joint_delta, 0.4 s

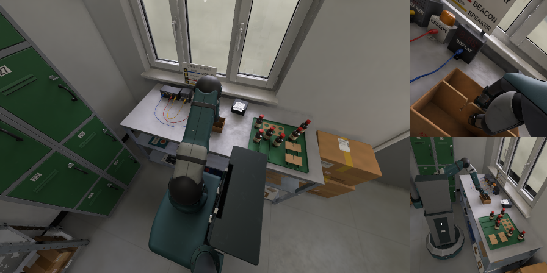R joints 85 56 101 -19 9, 133 -602 794, 10 -7 -99, -3 -100 7, 0, tips 14 44 123, 22 59 124, 3 60 124. Torso joints 664. Base. Head -72 54. Camera -37 104 1606, 18 -55 -81, -95 -32 0

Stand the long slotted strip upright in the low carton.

R500500500500500524t500486500i499508501m501507501 B500500500
